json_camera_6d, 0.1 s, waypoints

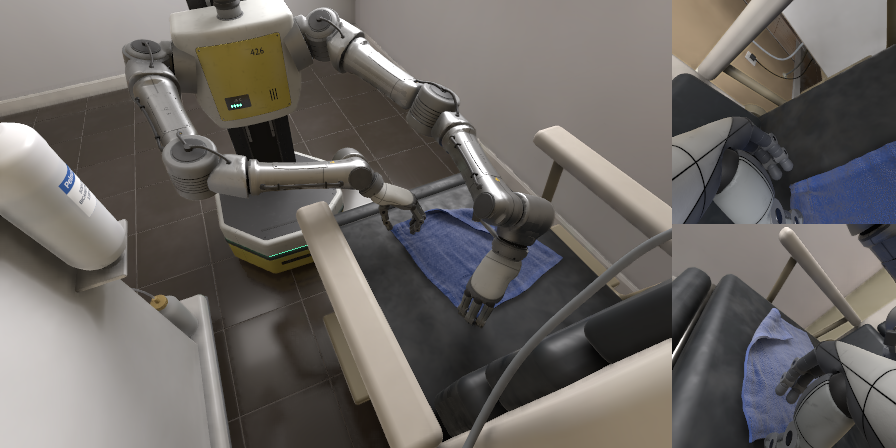R 175 1 890, 17 74 65, 98 -5 -20, 43, tips 14 21 134, 25 80 136, 6 80 135, -11 80 132. L 313 181 742, 16 68 72, 65 -62 44, 43, tips 14 -21 133, 26 -81 136, 7 -80 135, -11 -80 131. Camera 1299, -5 -61 -79
{"right": {"position": [0.175, 0.001, 0.890], "rotation": [0.114, -0.667, 0.737, 0.978, -0.054, -0.200], "gripper": 0.043, "thumb": [0.014, 0.021, 0.134], "index": [0.025, 0.080, 0.136], "middle": [0.006, 0.080, 0.135], "ring": [-0.011, 0.080, 0.132]}, "left": {"position": [0.313, 0.181, 0.742], "rotation": [-0.745, -0.397, 0.536, 0.648, -0.622, 0.440], "gripper": 0.043, "thumb": [0.014, -0.021, 0.133], "index": [0.026, -0.081, 0.136], "middle": [0.007, -0.080, 0.135], "ring": [-0.011, -0.080, 0.131]}}

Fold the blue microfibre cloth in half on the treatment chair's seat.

{"right": {"position": [0.171, 0.004, 0.890], "rotation": [0.115, -0.670, 0.734, 0.978, -0.052, -0.201], "gripper": 0.042, "thumb": [0.014, 0.022, 0.134], "index": [0.025, 0.079, 0.136], "middle": [0.006, 0.080, 0.135], "ring": [-0.011, 0.080, 0.132]}, "left": {"position": [0.310, 0.185, 0.742], "rotation": [-0.748, -0.394, 0.534, 0.645, -0.623, 0.443], "gripper": 0.043, "thumb": [0.014, -0.019, 0.133], "index": [0.025, -0.080, 0.136], "middle": [0.007, -0.080, 0.135], "ring": [-0.011, -0.080, 0.131]}}
